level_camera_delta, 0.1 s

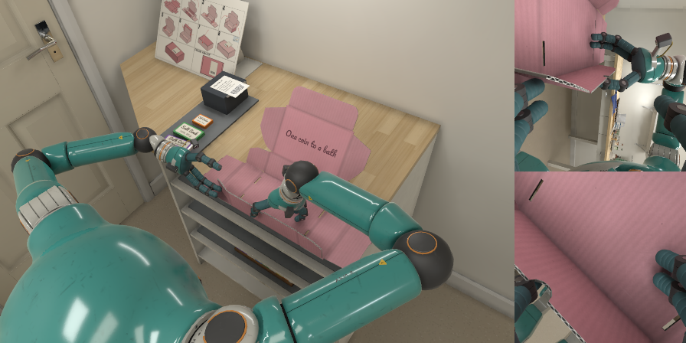R -34 875 645, -28 92 29, 96 26 11, 100, tips 0 -59 145, 12 58 147, -12 58 146. L -191 823 733, 84 25 -48, 21 -97 -13, 100, tips 0 59 145, 12 -58 146, -12 -58 147. Base. Camera 913, -7 74 67, 100 10 0

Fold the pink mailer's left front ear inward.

R501510500499500504503t500500500i500501500m500507500 L541499512501513500501i500500500m500500500 B500500500
